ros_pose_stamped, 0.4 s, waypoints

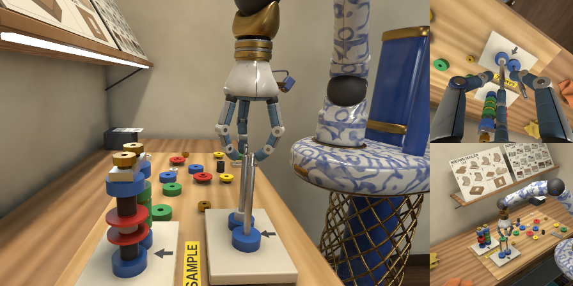R 509 219 181, 1 0 -100, 28 96 0, 34, tips 0 -25 147, 22 13 147, -22 13 146. Base. Camera 713 600 300, -35 -91 -25, -94 35 4
pose: {position: {x: 0.5087, y: 0.2195, z: 0.1808}, orientation: {x: 0.143, y: 0.990, z: 0.001, w: 0.003}}
gripper: {position: 0.0341}
thumb: {thumb_x: 0.0000, thumb_y: -0.0247, thumb_z: 0.1466}
index: {index_x: 0.0216, index_y: 0.0127, index_z: 0.1467}
middle: {middle_x: -0.0219, middle_y: 0.0128, middle_z: 0.1464}
base: {forward: 0.0000, left: 0.0000, turn_left: 0.000}

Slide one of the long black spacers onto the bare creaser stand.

pose: {position: {x: 0.4912, y: 0.1705, z: 0.2344}, orientation: {x: 0.188, y: 0.982, z: -0.001, w: 0.000}}
gripper: {position: 0.0346}
thumb: {thumb_x: 0.0000, thumb_y: -0.0244, thumb_z: 0.1462}
index: {index_x: 0.0220, index_y: 0.0128, index_z: 0.1468}
middle: {middle_x: -0.0214, middle_y: 0.0121, middle_z: 0.1465}
base: {forward: 0.0000, left: 0.0002, turn_left: 0.000}
